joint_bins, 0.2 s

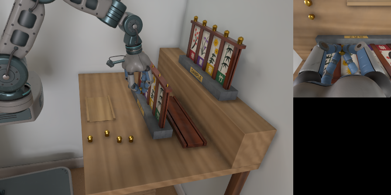R joints 73 -79 20 100 3 48 -37, 551 -127 164, 22 -1 -98, 75 64 16, 13, tips 0 -16 156, 15 0 157, 0 16 157, -16 0 157. Torso joints 586. Base. Camera 250 -878 595, 35 79 -50, 93 -36 9

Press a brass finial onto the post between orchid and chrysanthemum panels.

123 124 127 100 134 158 131 0 128 128 128 128 128 128 128 128 128 128 128 128 128 128 128 128
